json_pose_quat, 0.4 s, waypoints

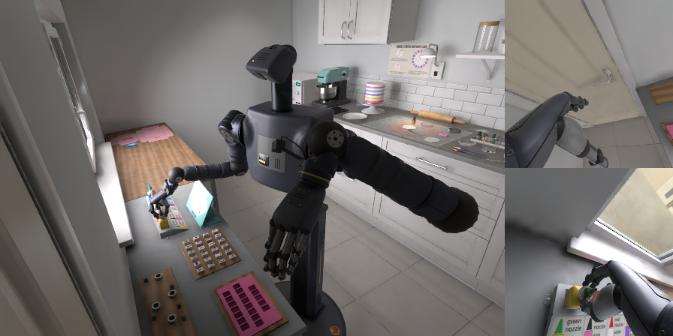R 313 -534 103, 0 0 -100, 74 -68 0, 21, tips 14 29 124, 24 65 125, 6 66 125, -9 40 60, -21 40 54. L 465 324 474, 0 0 -100, -100 0 0, 96, tips 15 12 123, 21 -106 124, 4 -106 125, -13 -107 122, -28 -104 102. Base. Camera 809 578 860, -64 -63 -44, -67 74 -7
{"right": {"position": [0.313, -0.534, 0.103], "rotation": [0.001, -0.915, -0.403, -0.001], "gripper": 0.021, "thumb": [0.014, 0.029, 0.124], "index": [0.024, 0.065, 0.125], "middle": [0.006, 0.066, 0.125], "ring": [-0.009, 0.040, 0.060], "little": [-0.021, 0.040, 0.054]}, "left": {"position": [0.465, 0.324, 0.474], "rotation": [0.000, -0.707, 0.707, 0.000], "gripper": 0.096, "thumb": [0.015, 0.012, 0.123], "index": [0.021, -0.106, 0.124], "middle": [0.004, -0.106, 0.125], "ring": [-0.013, -0.107, 0.122], "little": [-0.028, -0.104, 0.102]}, "base": [0.000, 0.000, 0.000]}

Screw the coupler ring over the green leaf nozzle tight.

{"right": {"position": [0.314, -0.534, 0.103], "rotation": [0.000, -0.999, 0.036, 0.002], "gripper": 0.007, "thumb": [0.017, 0.042, 0.120], "index": [0.023, 0.058, 0.123], "middle": [0.006, 0.059, 0.123], "ring": [-0.010, 0.041, 0.057], "little": [-0.021, 0.040, 0.052]}, "left": {"position": [0.466, 0.324, 0.474]}}
